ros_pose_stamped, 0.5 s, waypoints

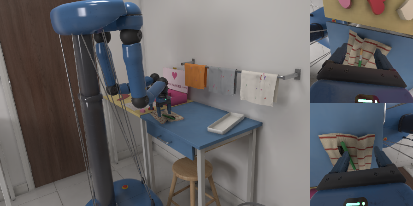R 375 -23 846, 0 0 -100, -100 -1 0, 75. L 417 149 847, -1 0 -100, 100 0 -1, 82. Base. Camera -519 -1444 1431, 48 83 -29, 85 -52 -7
right_pose: {position: {x: 0.3752, y: -0.0231, z: 0.8456}, orientation: {x: -0.710, y: 0.704, z: -0.002, w: 0.000}}
right_gripper: {position: 0.0750}
left_pose: {position: {x: 0.4169, y: 0.1490, z: 0.8467}, orientation: {x: -0.707, y: -0.707, z: 0.004, w: 0.004}}
left_gripper: {position: 0.0817}
base: {forward: 0.0000, left: 0.0000, turn_left: 0.000}

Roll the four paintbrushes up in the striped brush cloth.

right_pose: {position: {x: 0.3616, y: -0.0156, z: 0.8478}, orientation: {x: -0.710, y: 0.704, z: -0.002, w: 0.000}}
right_gripper: {position: 0.0630}
left_pose: {position: {x: 0.3911, y: 0.1317, z: 0.8485}, orientation: {x: -0.707, y: -0.707, z: 0.004, w: 0.005}}
left_gripper: {position: 0.0637}
base: {forward: 0.0002, left: 0.0000, turn_left: 0.000}
